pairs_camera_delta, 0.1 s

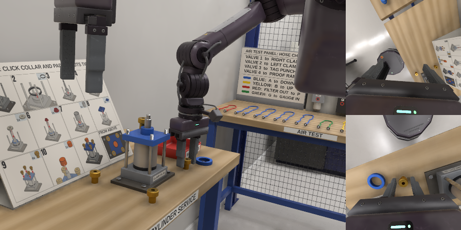R 36 124 1014, -8 97 21, -67 11 -73, 38. L -132 -54 532, -8 97 21, -51 -22 83, 110. Base. Camera 358, 8 -97 -21

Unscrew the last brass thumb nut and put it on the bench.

R: position x=+0 y=-6 z=-2 | L: position x=+0 y=+0 z=+0 | base forward=+0 left=+0 turn_left=+0.0
